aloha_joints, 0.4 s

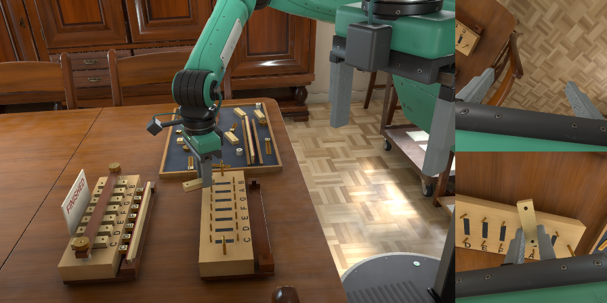R joints 109 10 -124 82 -65 65 45, 637 -20 101, -1 -1 -100, 26 -97 0, 19. L joints 124 67 -92 104 111 -114 62, 483 400 388, 0 0 -100, -33 94 0, 110. Torso joints 541. Base. Camera 685 733 576, -12 -87 -48, -98 17 -6
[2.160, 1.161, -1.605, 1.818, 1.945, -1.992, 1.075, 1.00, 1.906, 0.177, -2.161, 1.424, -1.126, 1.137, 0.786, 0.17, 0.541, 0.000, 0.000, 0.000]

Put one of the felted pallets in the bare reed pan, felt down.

[2.160, 1.161, -1.604, 1.818, 1.946, -1.992, 1.075, 1.00, 1.902, -0.016, -2.131, 1.319, -1.067, 1.149, 1.108, 0.00, 0.541, 0.000, 0.000, 0.000]
